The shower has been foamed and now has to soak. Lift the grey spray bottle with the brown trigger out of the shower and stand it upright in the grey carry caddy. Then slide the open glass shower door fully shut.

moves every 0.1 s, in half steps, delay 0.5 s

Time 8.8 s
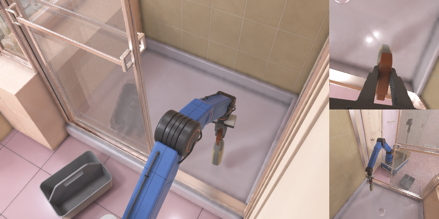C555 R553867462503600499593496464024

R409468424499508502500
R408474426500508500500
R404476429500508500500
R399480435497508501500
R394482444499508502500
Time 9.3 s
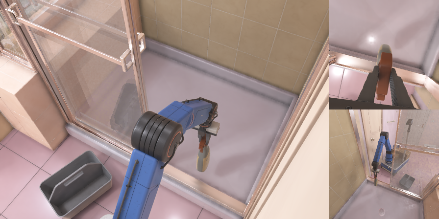C555 R531856445503600500591497459024

R391484453499508502500
R387484462499510502500
R385484470499510502500
R382482480500510500500
R381482486500510500500
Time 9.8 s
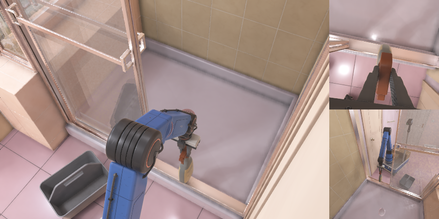C555 R509852429503600500588498453024

R379480494500510500500
R379480499502510501500
R379478503500510500500
R382478507500510500500
R380478511499512502500
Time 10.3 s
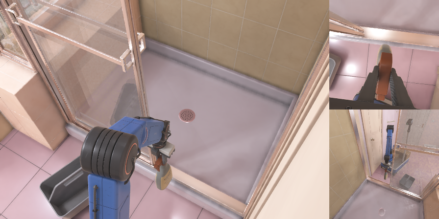C555 R480850420501600500584499446024

R381480513502512501500
R380480515503512499500
R380480515502512501500
R380478515500512500500
R381480518500512500500
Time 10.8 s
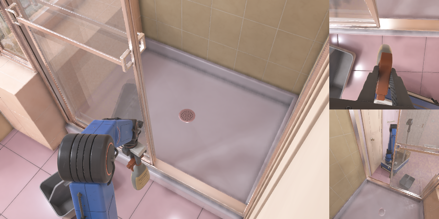C555 R447846420501600500578499438024

R380482520503512499500
R379484521501512503500
R379484521502510501500
R381488522502508501500
R391492521502506501500
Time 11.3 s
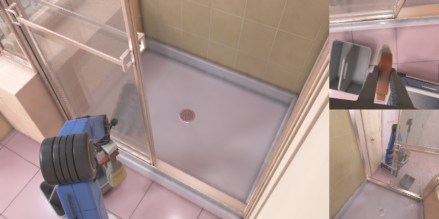C555 R418843423501600500571499430024

R408498518
R437504513
R462508508
R484502505
hold
